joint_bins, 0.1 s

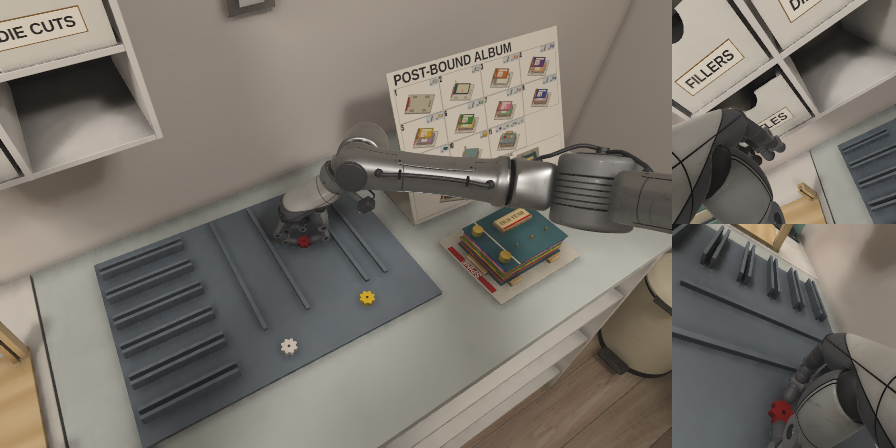R joints 43 31 -45 72 66 -52 -24, 728 -161 792, 0 0 -100, 57 82 0, 9, tips 17 33 122, 18 70 123, 7 47 76, -11 44 67. L joints 64 64 -48 117 58 -85 63, 673 251 1166, 0 0 -100, -100 0 0, 104, tips 9 10 133, 25 -112 135, 7 -113 135, -11 -113 131. Torso joints 787. Base. Camera 253 168 1473, 51 -44 -74, -65 -76 0

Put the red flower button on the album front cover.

128 129 128 130 127 127 130 14 128 128 128 128 128 128 128 128 128 128 129 127 128 128 128 128 128 128 128 255 128 128 128 128 128 128 128 128 128 128 128 128 128 128 128 128
